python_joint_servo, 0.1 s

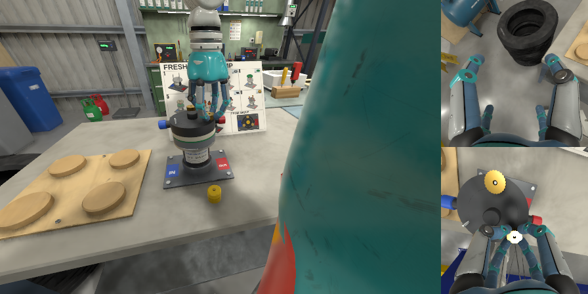R joints -52 142 33 126 -76 44 41, 322 -344 188, 0 -1 -100, -98 -21 0, 19, tips 0 -16 123, 16 0 123, 0 16 122, -16 0 122. L joints 79 87 -82 140 -136 68 25, 450 314 283, 71 5 -71, 37 -88 30, 122, tips 0 68 123, 68 0 123, 0 -67 124, -68 0 123. Torso joints 533. Base. Head -58 35. Camera 123 -74 324, 43 -70 -57, -85 -53 0
right.servo_j([-0.912, 2.475, 0.574, 2.207, -1.319, 0.773, 0.707])
right.gripper.move(0.019)
right.move_thumb(0.000, -0.016, 0.123)
right.move_index(0.016, 0.000, 0.123)
right.move_middle(0.000, 0.016, 0.122)
right.move_ring(-0.016, 0.000, 0.122)
left.servo_j([1.382, 1.515, -1.433, 2.452, -2.368, 1.194, 0.438])
left.gripper.move(0.122)
left.move_thumb(0.000, 0.068, 0.123)
left.move_index(0.068, 0.000, 0.123)
left.move_middle(0.000, -0.067, 0.124)
left.move_ring(-0.068, 0.000, 0.123)
torso.move(0.533)
base.move(0.000, 0.000, 0.000)
head.move(-1.013, 0.609)

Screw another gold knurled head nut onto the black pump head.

right.servo_j([-0.913, 2.483, 0.566, 2.208, -1.318, 0.764, 1.197])
right.gripper.move(0.004)
right.move_thumb(0.000, -0.001, 0.115)
right.move_index(-0.004, -0.001, 0.111)
right.move_middle(0.001, -0.004, 0.112)
right.move_ring(0.001, -0.001, 0.113)
left.servo_j([1.383, 1.514, -1.433, 2.452, -2.368, 1.195, 0.438])
left.gripper.move(0.123)
left.move_thumb(0.000, 0.068, 0.124)
left.move_ring(-0.067, 0.000, 0.124)
head.move(-1.011, 0.610)
